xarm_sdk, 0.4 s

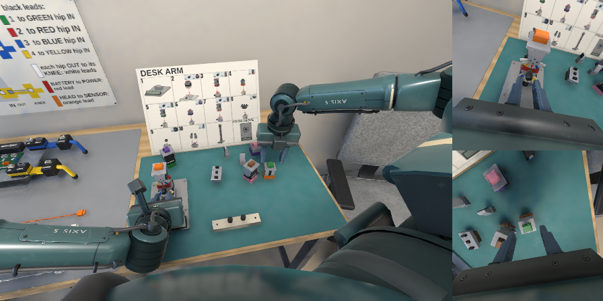R 410 -385 87, 1 -1 -100, -53 -85 0, 48. L 443 -47 85, 78 -26 -56, -32 -95 0, 21. Base. Head -30 45. Camera 100 -41 562, 61 -35 -71, -50 -87 0
right.set_servo_cartesian([410.4, -384.5, 86.8, 179.9, -0.6, -31.8])
right.set_gripper_position(370)
left.set_servo_cartesian([443.1, -46.9, 85.1, 180.0, -55.7, -18.7])
left.set_gripper_position(159)
base.move(0.0, 0.0, 0.0)
head.move(-29.9, 45.0)

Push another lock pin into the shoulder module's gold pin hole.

right.set_servo_cartesian([410.7, -384.7, 86.6, 179.8, -0.6, -31.8])
left.set_servo_cartesian([450.8, -34.5, 80.0, 179.9, -55.7, -18.6])
base.move(-0.1, -0.1, 0.0)
head.move(-29.8, 45.0)
